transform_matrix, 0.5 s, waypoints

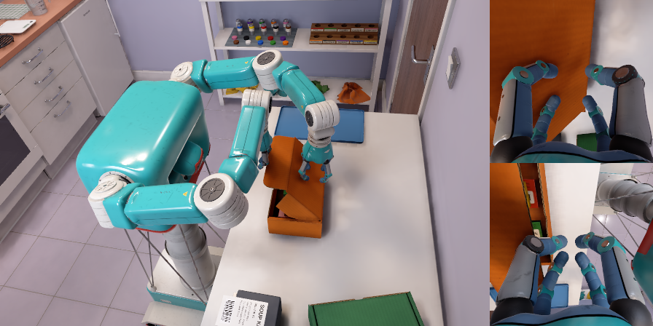R 351 -2 183, -8 -1 -100, -74 67 5, 18, tips 0 -16 123, 16 0 123, 0 16 123, -14 0 123. L 519 12 149, -6 0 -100, 68 74 -4, 47, tips 0 31 123, 30 0 123, 0 -30 123, -30 0 123. Base. Camera 592 -751 973, -25 66 -71, 96 24 -11
right matrix: -0.663 -0.744 -0.082 0.351 -0.746 0.666 -0.011 -0.002 0.063 0.054 -0.997 0.183; gripper: 0.018; thumb: 0.000 -0.016 0.123; index: 0.016 0.000 0.123; middle: 0.000 0.016 0.123; ring: -0.014 0.000 0.123
left matrix: -0.735 0.676 -0.058 0.519 0.677 0.736 0.001 0.012 0.043 -0.039 -0.998 0.149; gripper: 0.047; thumb: 0.000 0.031 0.123; index: 0.030 0.000 0.123; middle: 0.000 -0.030 0.123; ring: -0.030 0.000 0.123
base: 0.000 0.000 0.000

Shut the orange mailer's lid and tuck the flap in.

right matrix: -0.666 -0.742 0.080 0.359 -0.744 0.668 -0.005 -0.002 -0.050 -0.063 -0.997 0.142; middle: 0.000 0.016 0.124; ring: -0.017 0.000 0.123
left matrix: -0.734 0.676 -0.058 0.517 0.677 0.736 0.001 0.012 0.043 -0.039 -0.998 0.146; gripper: 0.049; index: 0.031 0.000 0.123; middle: 0.000 -0.032 0.123
